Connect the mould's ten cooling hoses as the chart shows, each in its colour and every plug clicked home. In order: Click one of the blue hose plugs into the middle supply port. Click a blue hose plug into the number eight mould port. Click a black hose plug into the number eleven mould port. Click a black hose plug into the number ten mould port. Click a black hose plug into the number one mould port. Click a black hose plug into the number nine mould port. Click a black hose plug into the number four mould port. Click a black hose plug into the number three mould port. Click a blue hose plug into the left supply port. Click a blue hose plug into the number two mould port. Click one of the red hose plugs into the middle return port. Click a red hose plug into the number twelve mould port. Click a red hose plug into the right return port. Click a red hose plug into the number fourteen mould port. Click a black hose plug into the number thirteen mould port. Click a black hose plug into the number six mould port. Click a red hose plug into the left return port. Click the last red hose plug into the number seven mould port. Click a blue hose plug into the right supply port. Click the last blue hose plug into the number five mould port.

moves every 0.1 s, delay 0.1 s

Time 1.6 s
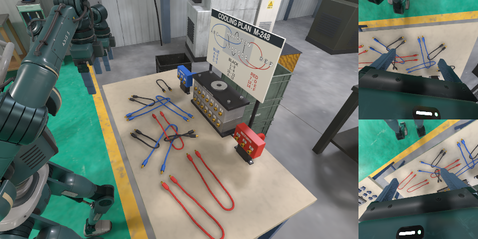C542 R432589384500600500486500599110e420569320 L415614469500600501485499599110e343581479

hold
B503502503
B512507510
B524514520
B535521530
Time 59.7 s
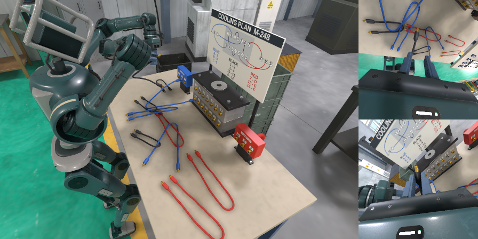C542 R470607472588533533515546413016e463569395 L463629499510591460559462428031e391599547

hold
hold
hold
hold
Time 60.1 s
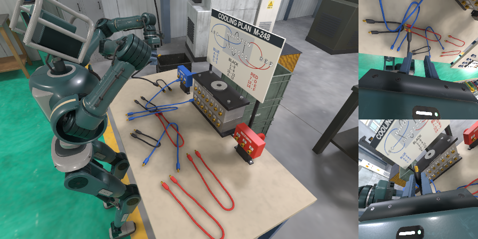C542 R470607472588533533515546413016e463569395 L463629499510591460559462428031e391599547

hold
hold
hold
hold
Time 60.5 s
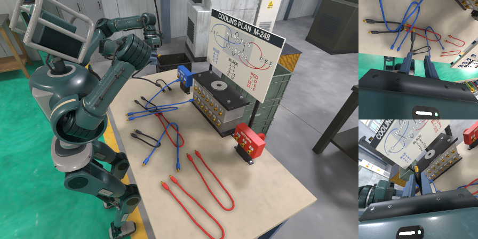C542 R470607472588533533515546413016e463569395 L463629499510591460559462428031e391599547

hold
hold
hold
hold
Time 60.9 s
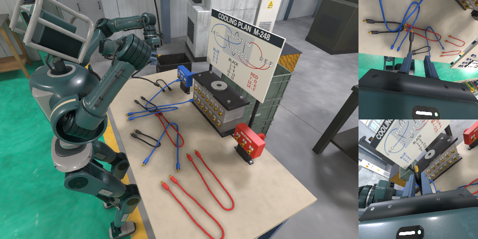C542 R470607472588533533515546413016e463569395 L463629499510591460559462428031e391599547

hold
hold
hold
hold
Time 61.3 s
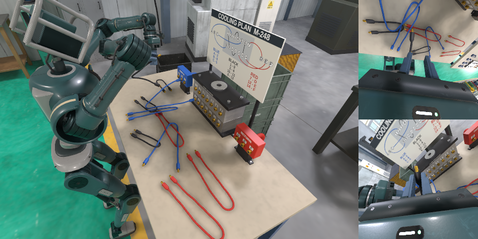C542 R470607472588533533515546413016e463569395 L463629499510591460559462428031e391599547

hold
hold
hold
hold
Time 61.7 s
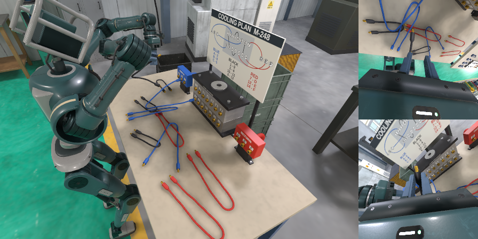C542 R470607472588533533515546413016e463569395 L463629499510591460559462428031e391599547

hold
hold
hold
hold
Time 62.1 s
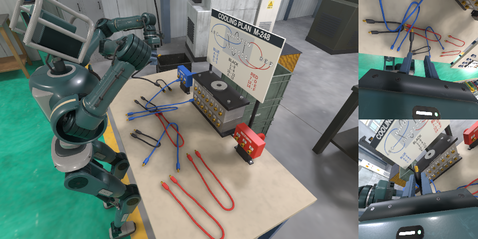C542 R470607472588533533515546413016e463569395 L463629499510591460559462428031e391599547

hold
hold
hold
hold
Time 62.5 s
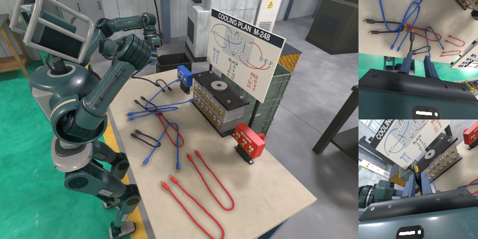C542 R470607472588533533515546413016e463569395 L463629499510591460559462428031e391599547

hold
hold
hold
hold
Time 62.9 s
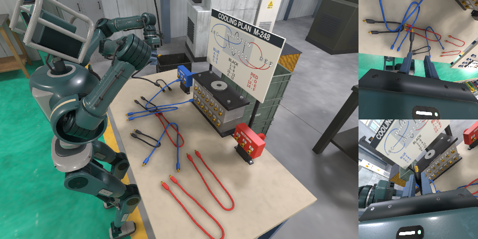C542 R470607472588533533515546413016e463569395 L463629499510591460559462428031e391599547

hold
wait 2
L500504501501499500500
L501509501502498500500
L501516502503496500500e496501502
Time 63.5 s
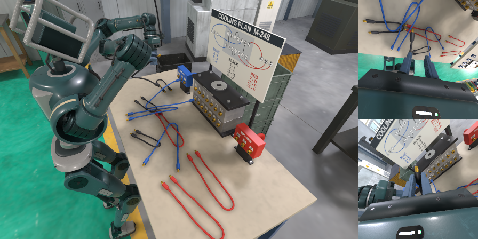C542 R470607472588533533515546413016e463569395 L463631499511591461559463429031e391599547

L501523502503495499500e495502503
L501525503504494499500
L501525503504494499500
L501519502503496499500
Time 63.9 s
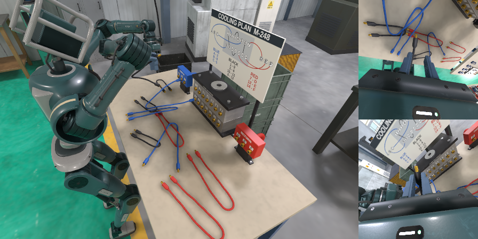C542 R470607472588533533515546413016e463569395 L464639500513593466564465431031e389600548

L500513501502497499500
hold
hold
hold
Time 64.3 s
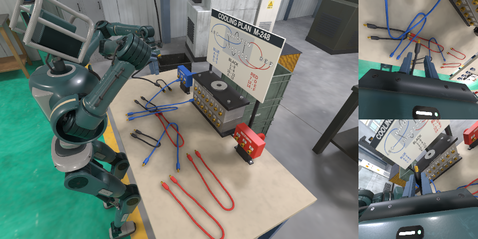C542 R470607472588533533515546413016e463569395 L464645501516594469567467433031e388601548

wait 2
L500500500
L500501500
L501504499
L502508498500500501500
L503513497
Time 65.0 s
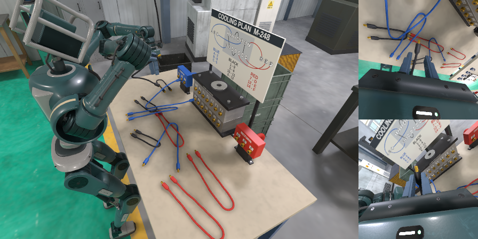C542 R470607472588533533515546413016e463569395 L464646500516594469567467433031e389602548

L504518496499501501500
L503521494
L503520493
L503518493
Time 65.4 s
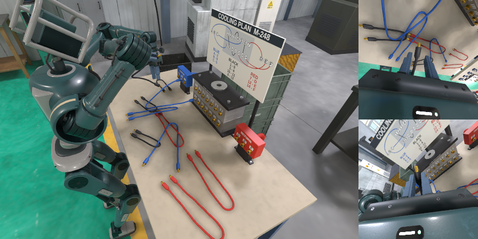C542 R470607472588533533515546412016e463569395 L465654499514594469567467433031e392605548

L502515495
L501512496
L501508497
hold
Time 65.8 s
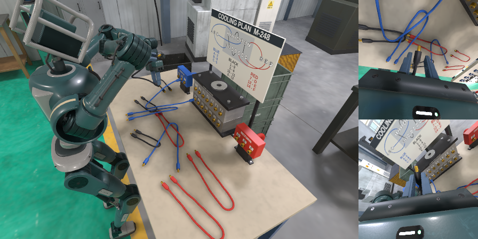C542 R470607472588533533515546413016e463569395 L466659497514594469567467433031e393607548

hold
L500500500500500500469
hold
hold
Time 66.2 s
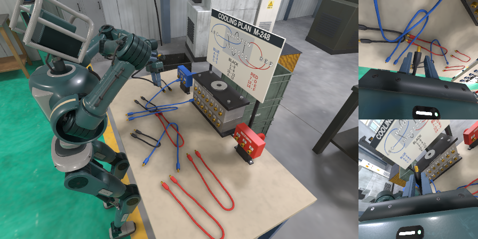C542 R470607472588533533515546413016e463569395 L467660496514594469567467433030e393607548

hold
hold
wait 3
R502505499499500500500 L501501501501500500500
R506510497497499501500 L502502502502500498500
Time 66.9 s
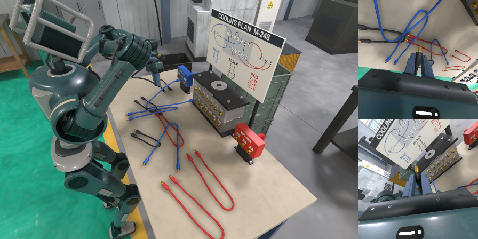C542 R470607472588533533515546412016e463569395 L467660496514594469567467433016e394607548

R512518495496497502500 L504503504503501496500
R516526493494496503500 L505504506505502495500
R521534491493495504500 L507505507506502494500
R524539490491494505500 L508506508507502492500
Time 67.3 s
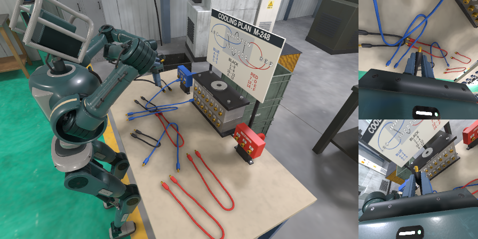C542 R475617469586539534518540410016e469574391 L468662498519595474564468430016e393607548

R524541490490494505500e518518482 L509506508508502491500
R524542490489493506500e516518483 L509506507509502491500e499495499
R524544492488492506500e516520484 L511506505510502490500
R524545493487492507500e515521486 L513507503511502489500
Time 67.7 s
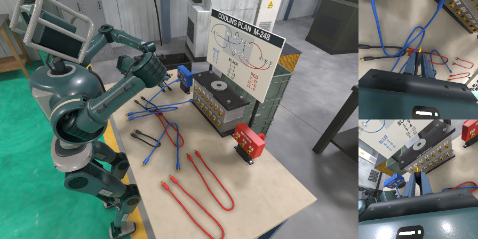C542 R486634465579551536524528407016e477582384 L472664502531594485558469424016e393606548

R523547495486491507500e513521489 L513507502511503488500
R523546495486491507500e512520491 L514506502511503488500
R523546495486491507500e511520493 L514505501512503488500
R523546496486491507500e510520497 L514506501511503488500
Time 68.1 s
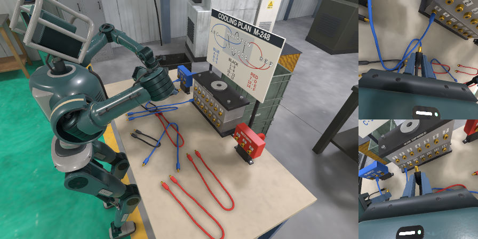C542 R496654463568565533534512407016e482591380 L478667503546589500550474417016e395605547

R523544498489492506500e508520501 L515506502509503490500
R523541501491494505500e507520505 L516506504507502492500
R523537505495496503500e506520510 L516507506505501496500
R523534509498498501500 L516508507504501498500
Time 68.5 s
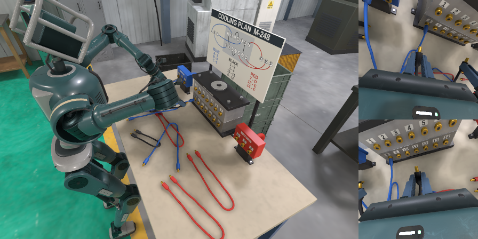C542 R506673463559576529543501410016e485600382 L485670504558581509544479413016e399607545

R523532511499499500500 L517508508
R522530512 L517508508502500501500
R521526511 L516508508
R520521510 L514507506
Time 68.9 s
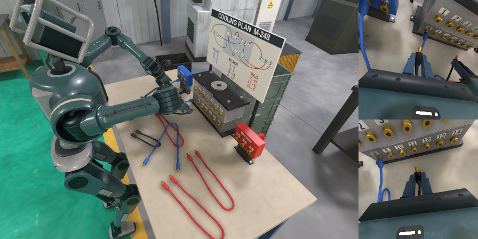C542 R516687467558577528544499410016e487610387 L492674507558581513544482412016e404609543

R518515509 L511506505
R514511508e499508510 L509504504e505500497
R510507506 L506503503
R506504503 L504502503
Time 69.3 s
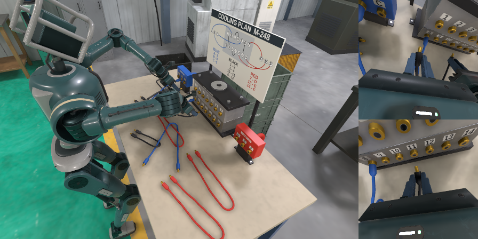C542 R522693470558577528544500410016e487613391 L496676509557581513544483412016e406610542

R503502501
hold
hold
hold
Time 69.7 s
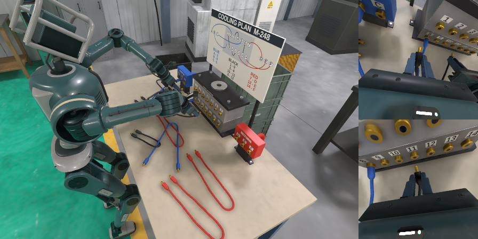C542 R524694471558577528544500410016e487614392 L497677510558581513544483412016e407610541

hold
R500500500
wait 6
R502500501498500503500
R504500502497500506500
R506499503495500509500
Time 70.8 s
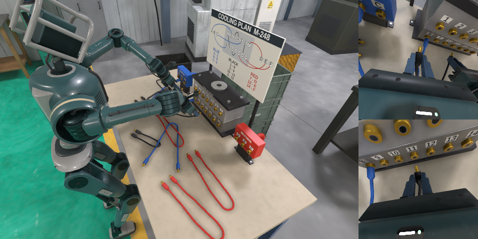C542 R525694472554580526544500410016e487614392 L497677510558581513544483412016e407610541

R508499503494500512500
R509499504494500512500
R507499505496499509500
R507499505498499504500
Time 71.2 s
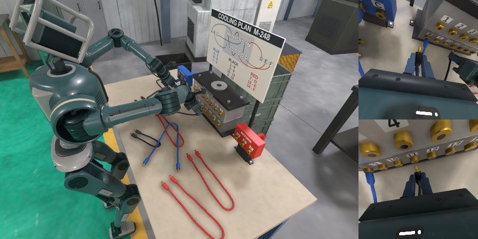C542 R528694473542589520544500410016e486615395 L497677510558581513544483412016e407610541

R507499505
R506501503
R505500502
hold
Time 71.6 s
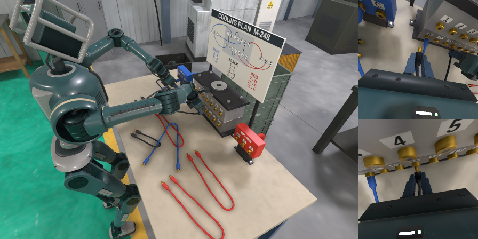C542 R530694474540590519544500410016e486618398 L497677510558581513544483412016e407610541

hold
R501500501
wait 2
R503500502
R505500504
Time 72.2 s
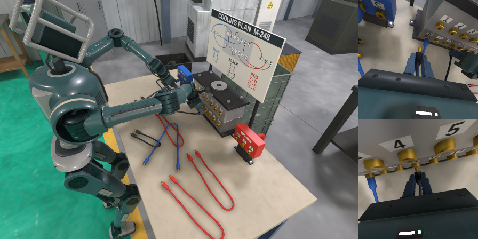C542 R531694474540590519544500410016e486618398 L497677510558581513544483412016e407610541

R508500505
R509500506
R509500506
R510500506500498500500
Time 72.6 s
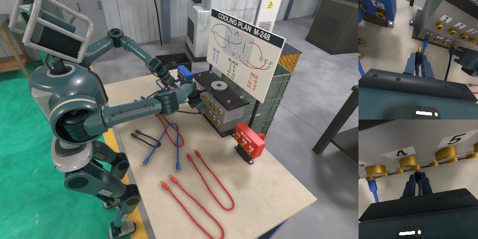C542 R532694475540590519543500410016e485619400 L497676510558581513544483412016e407610541

R509500506
hold
hold
R501500502
R496500499e500494499
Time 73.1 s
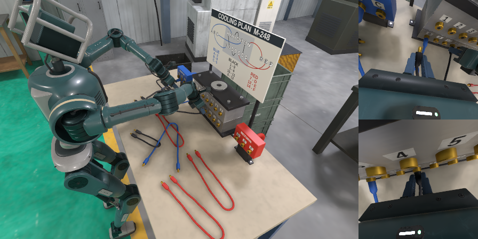C542 R533694476542589520544500410016e485619400 L497676510558581513544483412016e407610541

R495500499e500496499
Re500501501 L499499500500501500500
hold
hold
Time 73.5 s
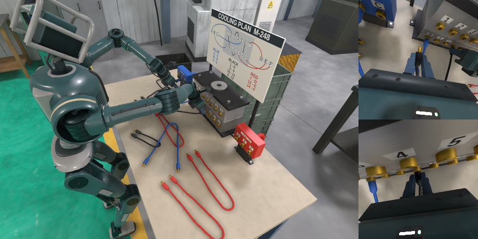C542 R533694476541589520544500410016e486618400 L498677510558581513544483412016e407610542

R500500500500500500500
hold
hold
hold
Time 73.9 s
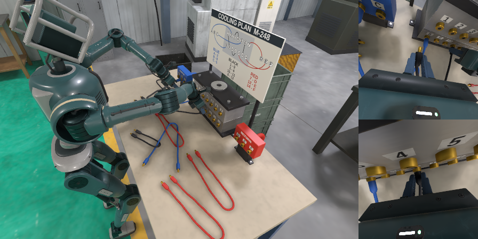C542 R533694476541589520544500410016e485618400 L497677510558581513544483412016e406610541

hold
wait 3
R500500500500500500514
R500500500500500500512
hold
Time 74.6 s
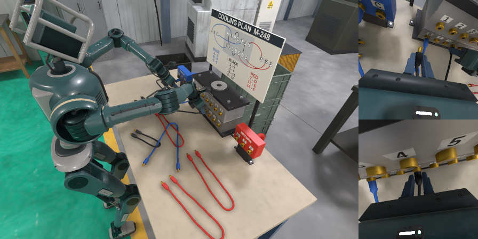C542 R533694475541589520544500410028e485618400 L497677510558581513544483412016e406610541

hold
hold
R498498499
R494495498499499502500
R491489496
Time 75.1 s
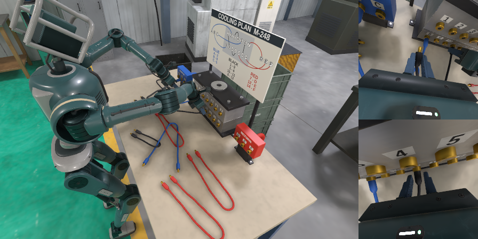C542 R532693475541589520544500410028e485618399 L497677510558581513544483412016e406610541

R488484495
R485478492
R482473487499501500500
R482471481499502501500 L501499497
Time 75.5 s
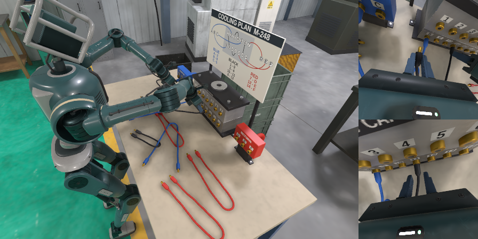C542 R526684472540590519544500410028e486609393 L497677510558581513544483412016e406610541

R484471474499504501500 L502499493501500501500
R488474465499506501500 L505499485503500502500
R492477457499507502500 L508499476504501502500
R494480452499508502500e496482458 L511498469505501502500
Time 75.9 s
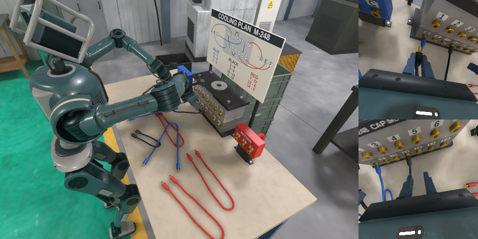C542 R520672458540590516537499407028e486600379 L500677504556581515544487411016e412610537

R495482449499508502500e494484456 L513498464507501503500
R495481447499508502500e492488453 L513499463507500503500
R496479447499508502500e489490452 L513502467506500503500
R496477447499508502500e486492453 L513509475504500502500
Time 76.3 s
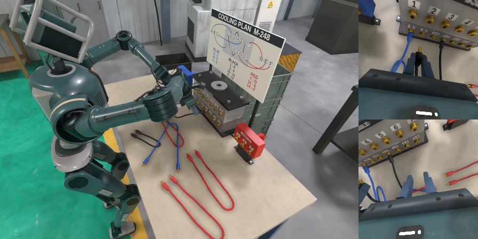C542 R518664436539591511527500404028e482594360 L506677489552582523544497410016e424609524

R495476448499508503500 L513514482502501501500
R495479452499508503500 L513519490
R496481457499508502500 L513523495
R498486468499507502500 L512524498500500500500
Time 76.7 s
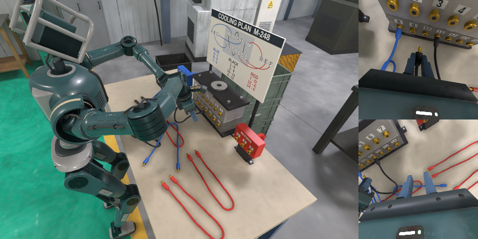C542 R515656418538592507517500401028e477594345 L511683485552582525544500410016e429612517

R499491479 L513524499
R499495489500502501500 L513521500
L512517501
R500499499499501500500 L510511502
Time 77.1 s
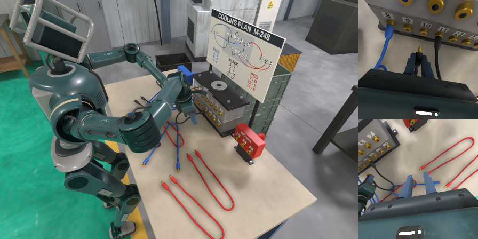C542 R515652410537593505512501401028e473595337 L516693485551582525544500410016e433620513

L507507502
L505502502
hold
hold
